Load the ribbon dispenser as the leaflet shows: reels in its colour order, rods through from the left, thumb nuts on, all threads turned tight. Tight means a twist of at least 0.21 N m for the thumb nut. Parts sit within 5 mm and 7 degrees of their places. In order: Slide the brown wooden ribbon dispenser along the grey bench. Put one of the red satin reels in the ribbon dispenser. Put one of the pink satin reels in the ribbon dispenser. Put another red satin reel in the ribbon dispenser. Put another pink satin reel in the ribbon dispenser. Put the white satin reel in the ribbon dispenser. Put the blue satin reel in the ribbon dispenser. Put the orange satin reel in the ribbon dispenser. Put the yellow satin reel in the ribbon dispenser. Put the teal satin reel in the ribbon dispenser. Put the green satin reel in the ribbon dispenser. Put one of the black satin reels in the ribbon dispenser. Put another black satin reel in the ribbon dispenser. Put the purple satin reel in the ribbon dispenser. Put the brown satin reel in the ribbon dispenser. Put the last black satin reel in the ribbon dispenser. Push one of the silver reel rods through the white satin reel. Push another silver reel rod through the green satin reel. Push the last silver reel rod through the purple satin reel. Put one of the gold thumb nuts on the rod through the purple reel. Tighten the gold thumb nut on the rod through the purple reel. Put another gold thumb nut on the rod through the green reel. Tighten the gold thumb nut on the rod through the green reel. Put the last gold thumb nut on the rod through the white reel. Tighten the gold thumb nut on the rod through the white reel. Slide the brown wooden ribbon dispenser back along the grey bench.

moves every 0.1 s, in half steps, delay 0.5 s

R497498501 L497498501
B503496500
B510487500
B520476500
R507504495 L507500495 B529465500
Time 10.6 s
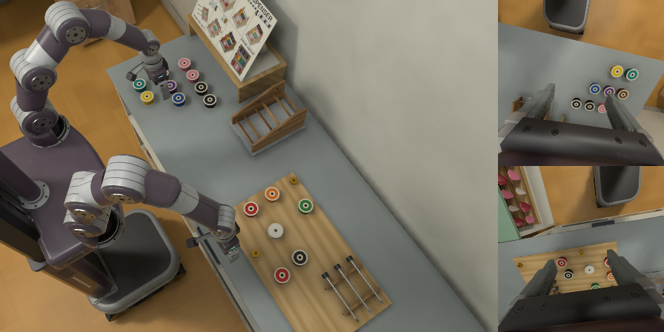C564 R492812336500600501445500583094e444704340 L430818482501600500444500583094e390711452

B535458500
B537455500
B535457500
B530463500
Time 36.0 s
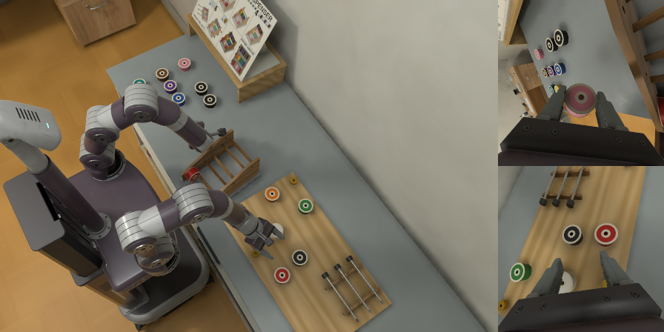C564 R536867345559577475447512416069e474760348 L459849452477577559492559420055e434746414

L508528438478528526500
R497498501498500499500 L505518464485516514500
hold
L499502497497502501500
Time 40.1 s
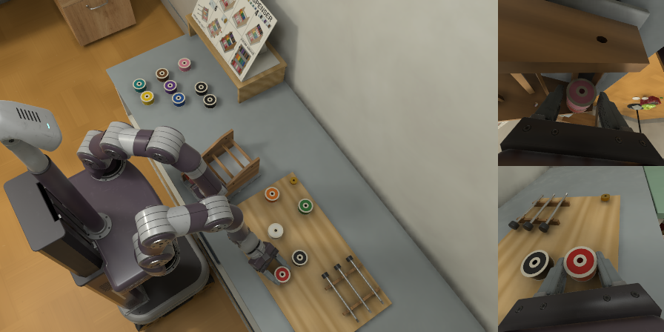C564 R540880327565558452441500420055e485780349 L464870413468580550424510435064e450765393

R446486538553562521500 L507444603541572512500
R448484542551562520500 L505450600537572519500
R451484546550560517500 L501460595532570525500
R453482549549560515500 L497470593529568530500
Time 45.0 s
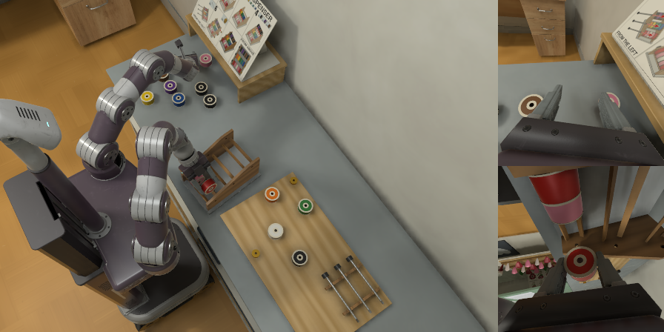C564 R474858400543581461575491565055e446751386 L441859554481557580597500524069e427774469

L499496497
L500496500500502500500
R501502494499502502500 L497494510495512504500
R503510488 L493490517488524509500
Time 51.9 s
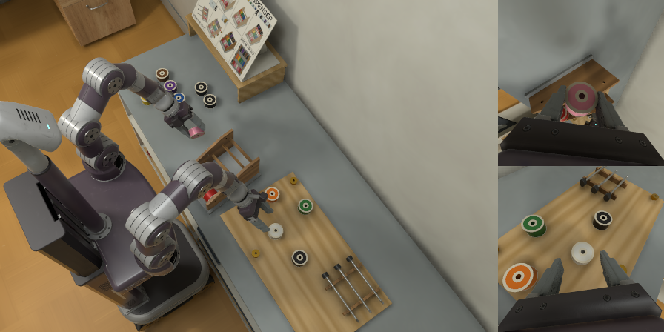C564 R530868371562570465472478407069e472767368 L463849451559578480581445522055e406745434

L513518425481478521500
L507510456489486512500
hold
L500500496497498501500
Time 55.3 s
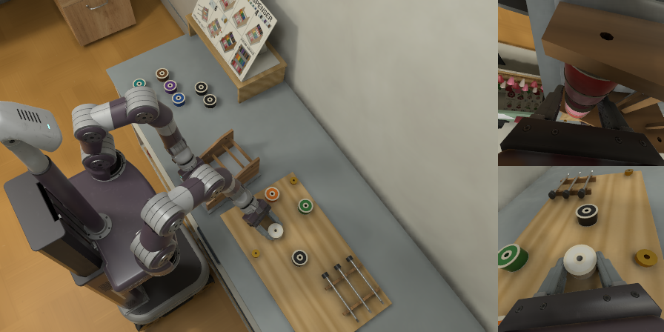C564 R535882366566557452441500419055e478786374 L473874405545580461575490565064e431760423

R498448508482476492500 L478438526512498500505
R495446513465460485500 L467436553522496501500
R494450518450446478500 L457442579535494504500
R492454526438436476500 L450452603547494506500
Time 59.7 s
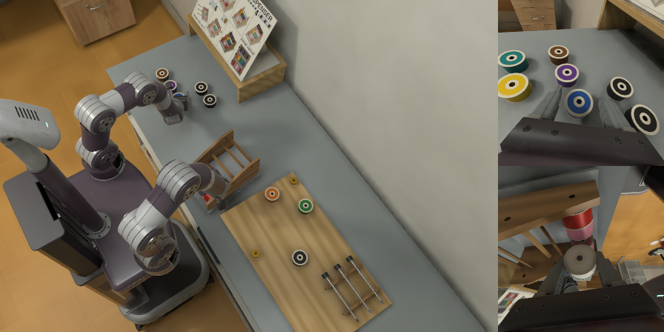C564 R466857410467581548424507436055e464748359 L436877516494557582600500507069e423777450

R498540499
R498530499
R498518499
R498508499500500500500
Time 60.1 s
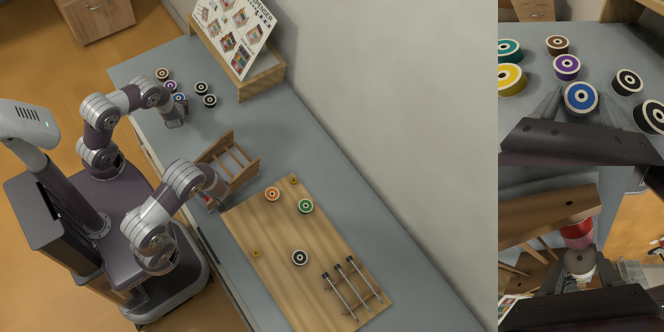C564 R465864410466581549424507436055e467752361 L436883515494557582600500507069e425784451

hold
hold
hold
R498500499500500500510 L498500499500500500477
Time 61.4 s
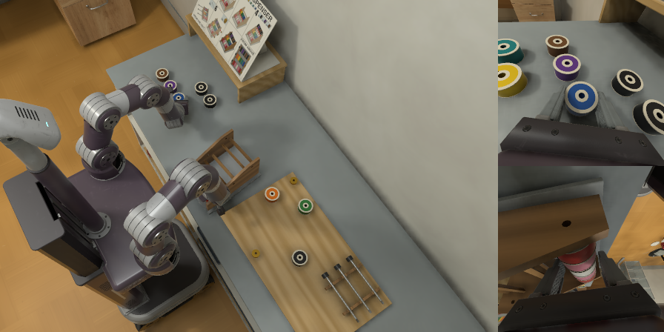C564 R465872410467581549423507436064e470760365 L436883516495557582600500506055e425784451

R599426504502480436500 L524436394462508478500
R614432503499478426500 L532438384454508476500
R619444494491476419500 L538440381449506473500
R619460485482476416500 L544442380444504470500
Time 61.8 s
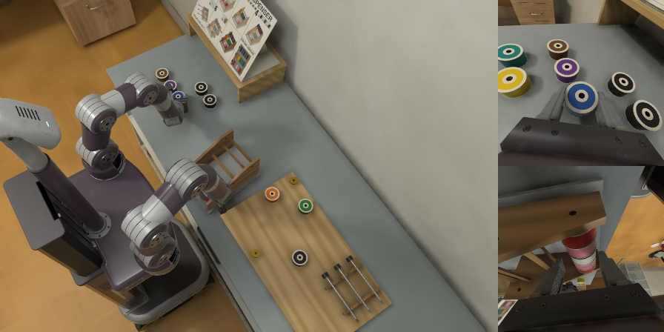C564 R467864409469582549424510435064e467753361 L437876513496560580600499506055e423777449

R614484478472476417500 L553446380438502467500
R608510472463474419500 L563448382437500466500
R599536472459472423500 L570452386436500468500
R594556478457468427500 L576456384433498468500
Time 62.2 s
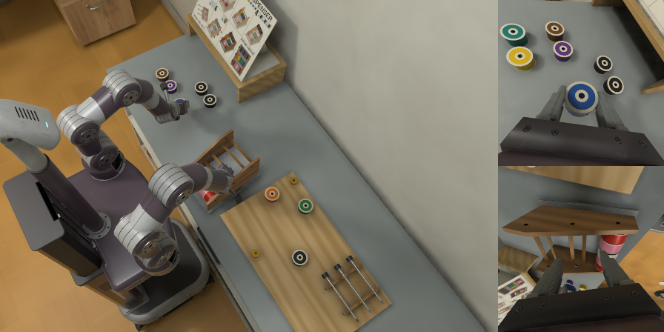C564 R486850410497588548444538426069e460743353 L442863493511576564599484502055e414757435

R589570486458464432500 L578464384432494475500e516488505
R581576496461462439500 L581474383435492481500
R564570502470466448500 L583486384439490490500
R544552504480474463500 L582496386444484500500
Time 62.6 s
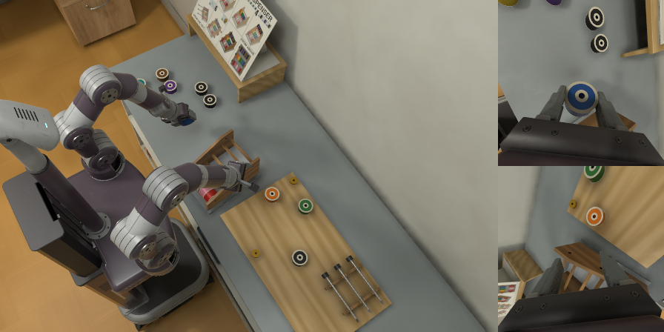C564 R510847406539584537486545412069e458744352 L453851469532590530592463512055e406741427

R524532502490484478500 L574510391449480512500
R509512501496492491500 L566518397457480519500
L552520417466482520500
R498498499 L537516440477486517500
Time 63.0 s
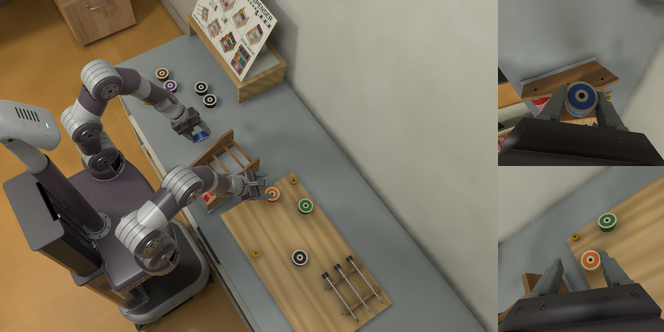C564 R529861403568567529526515405069e467762361 L470844445549587491583457534055e410737427

L520510465487490511500
hold
hold
hold
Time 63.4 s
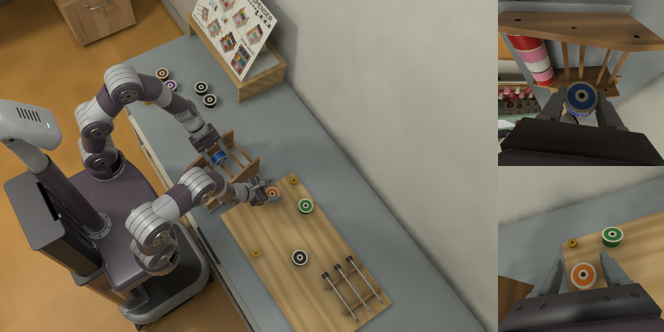C564 R536869404575558533540500408069e472772365 L487846423546582467579478557055e424741427

hold
R496508500 L501504498498500499500
R493518500 L504512498
R491530499 L505526499499500497500
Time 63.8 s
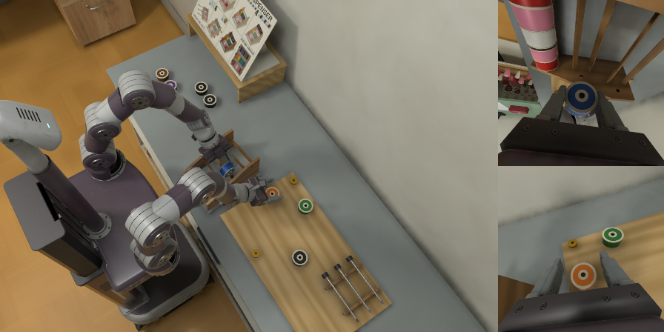C564 R536869404575558533540500408069e472772365 L493849415542582461576491564055e430744425

R491538499 L504540498
R493542500e502540508 L501552498499500497500e518518506
R496538500 L498554499
R497530498 L498546499
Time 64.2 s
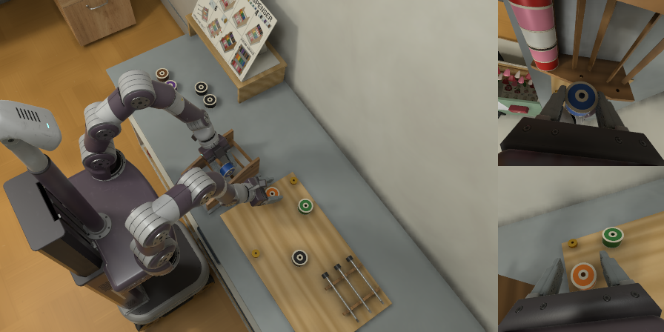C564 R535870404575558533540500408069e472773365 L493849415542582461576491564055e431745425

R497520498 L502534497
R497512501 L502520497
L500508496
hold
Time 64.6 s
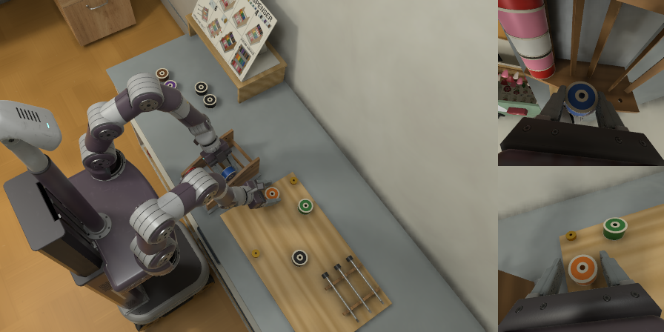C564 R534878404575558533540500408069e474779367 L494857414543581460576491564055e436750427

R498496499
hold
hold
R498498499501500498477 L500500500500500500510
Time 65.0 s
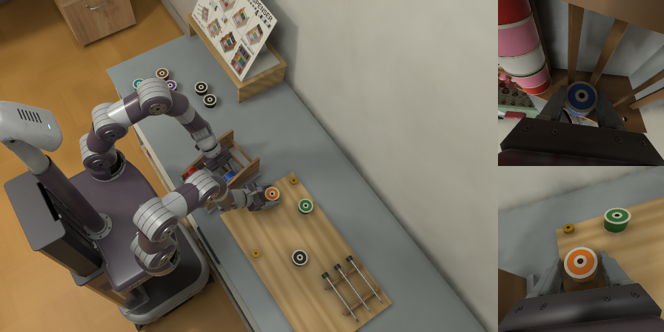C564 R534883404575558533540500408069e474784368 L494865414544581460576491564055e440756428

L498500499500500500509
R498498499500500500500 L498498499
hold
L497496501
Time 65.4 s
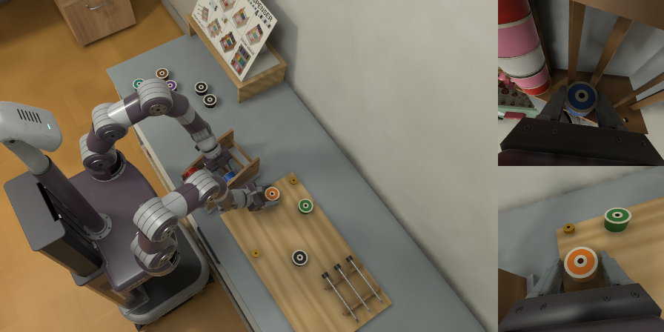C564 R534883404575558533540500408069e474784368 L494866414544581460576491564055e440757428

L495486501
L494470503500498500500
R498490499 L491452508498492499500
R498480499 L487438515497482498505
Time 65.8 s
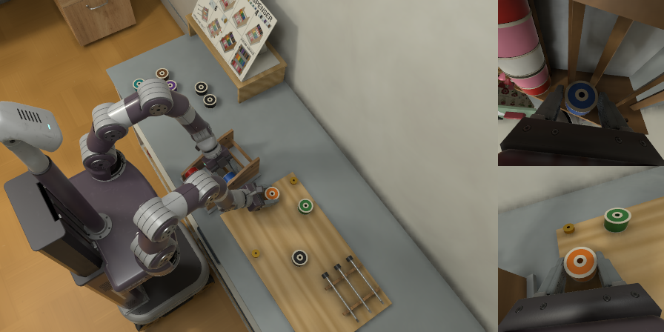C564 R534883404575557533540500408055e474784368 L495866414544581460576491564064e441757428

R494468499502504504500 L482436531493464496500
R490460497506508510500 L480442546487444495500
R484454495509514517500 L479452557483430490500
R479448493512520523500 L478458563477422487500
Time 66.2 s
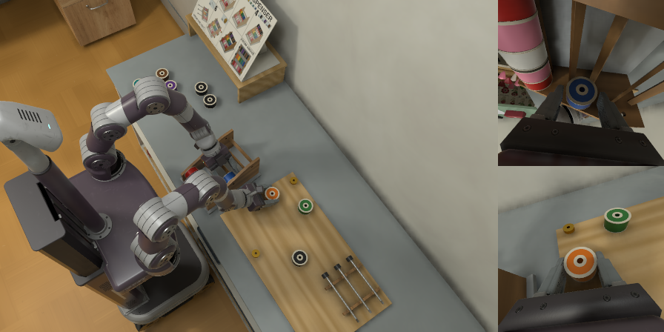C564 R534883404575557533540500408055e474784368 L494862414544581461575491565064e439754428

R470446492518524533500 L476462567473420482500
R464444491523530541500 L475464568471420479500
R458442489525534544500 L472470569469420473500
R454442492526534547500 L469474570467420469500
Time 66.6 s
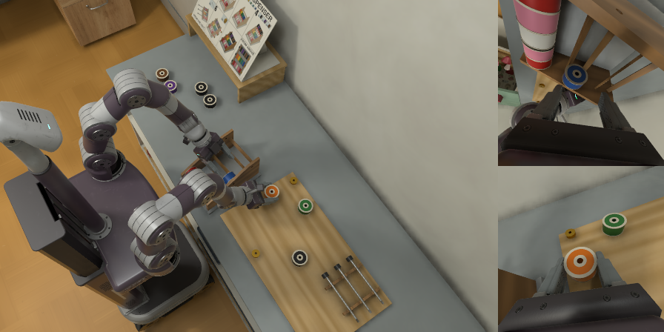C564 R532876404573560532537505407055e472778367 L490849422558576471551494586069e427745427

R451442497529532549500 L467480573463418467500e500510504
R448444502530530547500 L465486572463420465500
R444444509531528546500 L462492570461422459500
R438450515531524546500 L458500568462422457500
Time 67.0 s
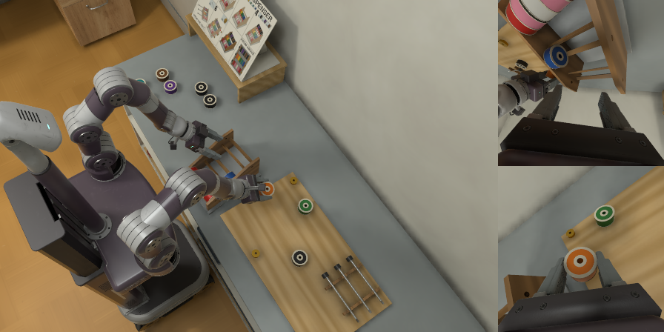C564 R526865402563573528515524404055e467764361 L485841436578563496497510599069e415742425

R434452527532518544500 L456504569463422456500
R432460537531514543500 L454510568465424452500
R427472550526508543500 L450518566466424451500
R426484561522504542500 L448522562467426449500
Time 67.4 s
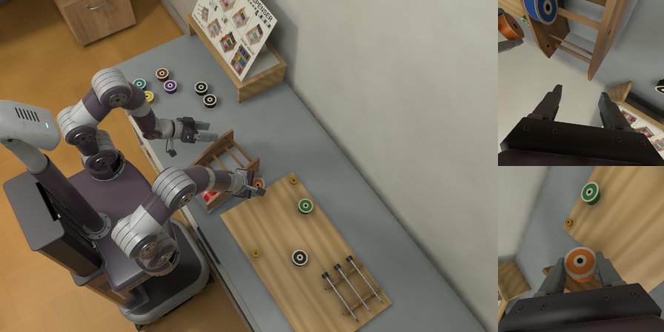C564 R515852402543584532482543412055e462749354 L477838451584545529451542577069e414744426

R428500569515502543500 L445526563471426446500
R431512569508502546500 L442530561475426444500
R435522564503502548500 L438534559478426441500
R442524561498506547500 L438536556481426441500
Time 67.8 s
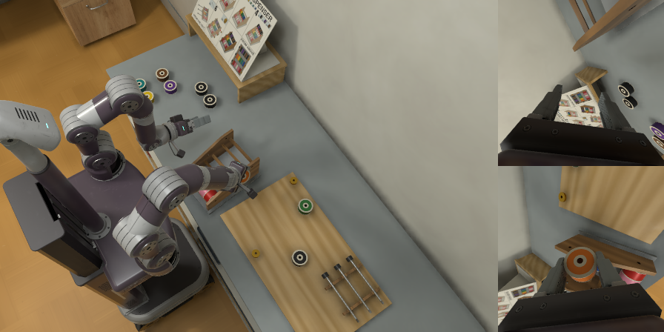C564 R502843408522586546456551426055e458740350 L467840465572531562442576530069e420752427

R449522553496508544500 L434536554486428441500
R456520544495510541500 L432538553489428438500
R467516534495508532500 L429538551493430436500
R477512524496508523500 L430538550497430434500
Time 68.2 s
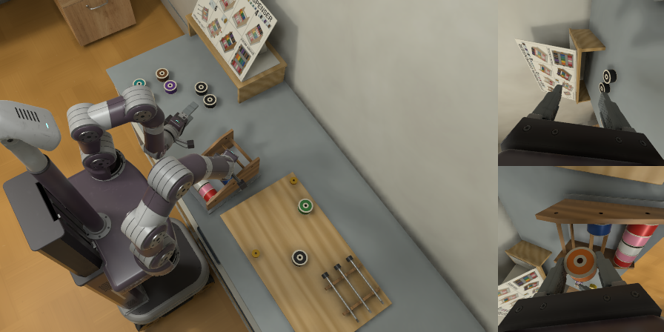C564 R487844421496586552439539431055e461740356 L456846477543523587473596488069e429762426

R487506511497504512500 L428536549499432433500
L426536548502434432500
L426532548505436431500
L429530547506436430500
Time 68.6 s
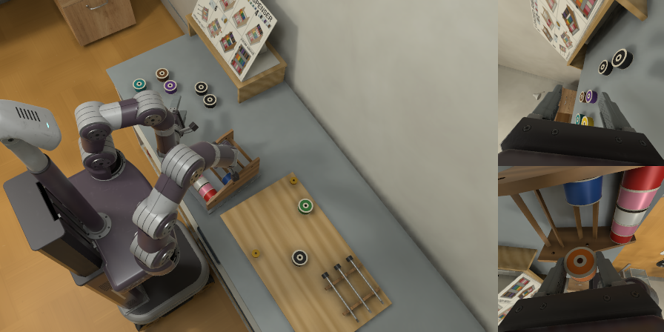C564 R477848432473583548427515433055e466745368 L442854489504521598526594479069e433772428

L429526547509436429500
L429524547508438431500
L430522545506438434500
L437518542504442440500
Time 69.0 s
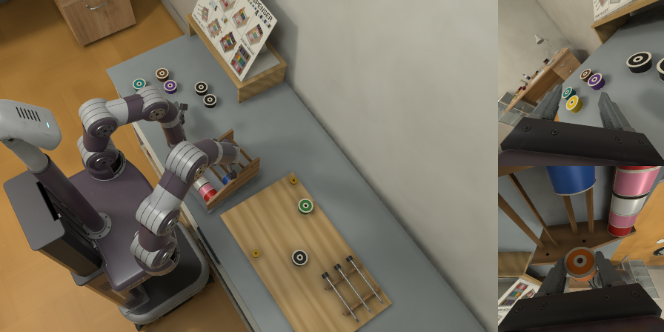C564 R475850434468582548424509435055e468747371 L426862500469526591572569504069e433779437

L452514532504454454500
L470508520502470469500
L486502508500484484500
hold
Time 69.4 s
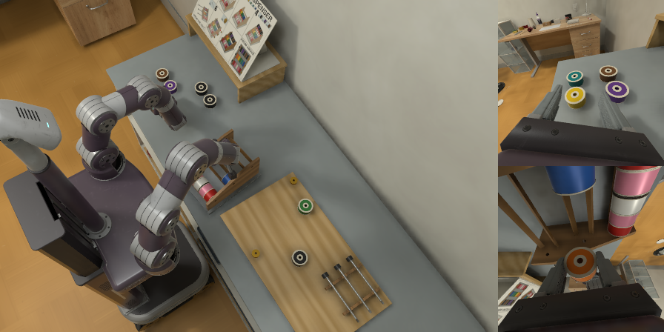C564 R475850434468582548424509435055e468747371 L411867510448542574586526545069e426779447

hold
hold
hold
hold
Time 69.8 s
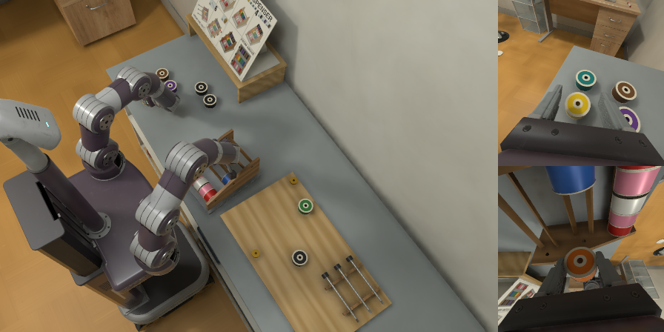C564 R475850434468582548424509435055e468747371 L402870516443557560573501569069e418776454

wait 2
R498504496499500502500 L498506499
R496512495 L497518498
R494526494499502502500 L497530498
R494540494499502502500 L498536499
R497552498 L498536499
R498556499 L499534497
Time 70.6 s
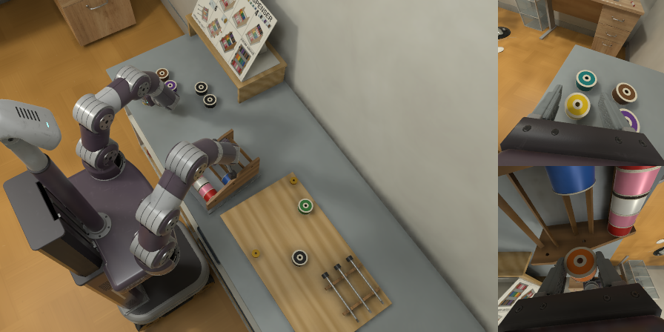C564 R475850434468582548425509435055e468747371 L402870516443557559572500569069e417776454

R498546499 L499528497
R497532501 L499518497
R497518501500500500500 L499508497
R497508501
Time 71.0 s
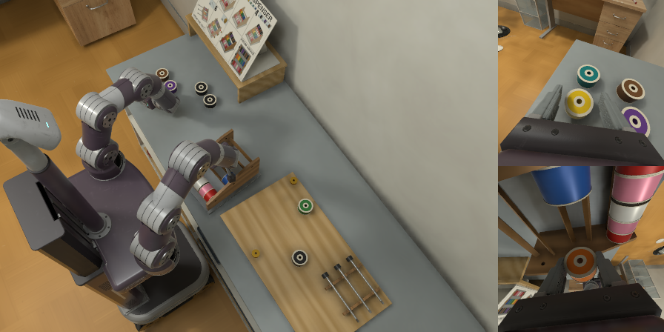C564 R474857433467582547424507435055e470750374 L401877516443557559572500570069e418781456

R498502499
hold
hold
R499498497 L499498497
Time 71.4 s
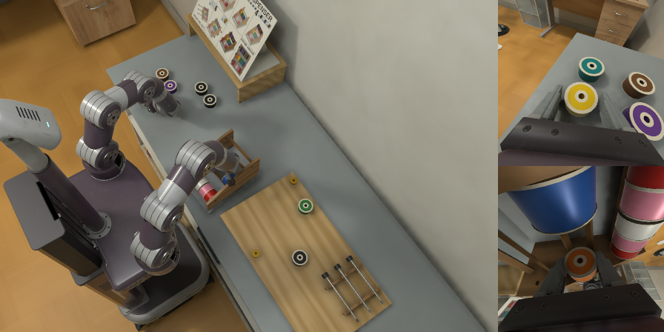C564 R473866434467582547424507436055e473757378 L401883516443557559572500570069e419786458

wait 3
L500496496
hold
L499498497
hold
R499498497500500500510 L498498499500500500477
R499498497500500500509
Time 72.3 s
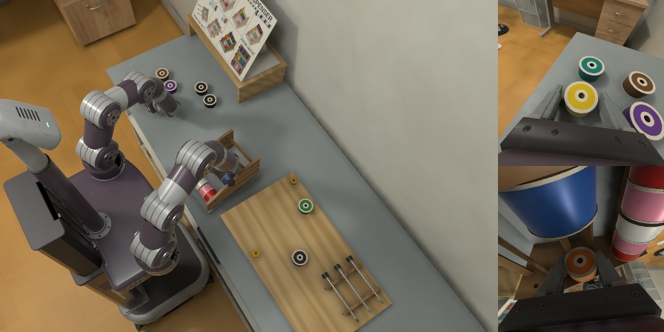C564 R473866434467582547424507436055e473758379 L401883516443557559572500569069e419787458

hold
hold
R499492497 L501490498
R500480496 L501480498
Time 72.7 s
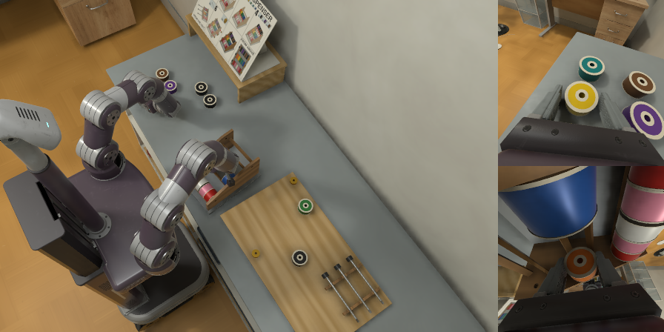C564 R473866434467582547424506436056e473758379 L401883516443557559572500569069e419787458

R504462489504498498500 L505466491496506502500
R513444482506496494500 L515452478490512510500
R528434472511490485505 L531446462479524520500
R548434461517482475500 L547448446467538529500
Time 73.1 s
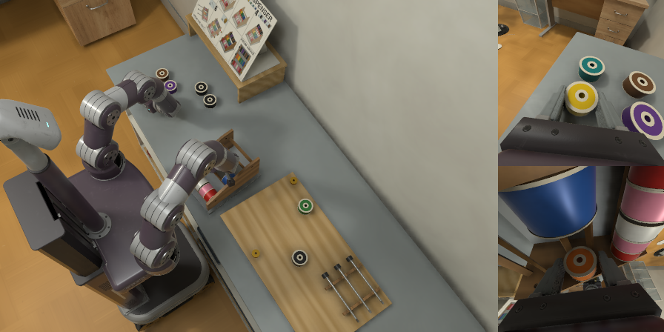C564 R473866434467582547424506436064e473758379 L401883516443558559572500569055e419787458

R570440455522474462500e489468434 L559454433458548536500
R584450449523468451500e493478436 L568456426454552540500
R592464449520462445500 L569456424452554539500
R598478450517458443500 L570456423455556539500
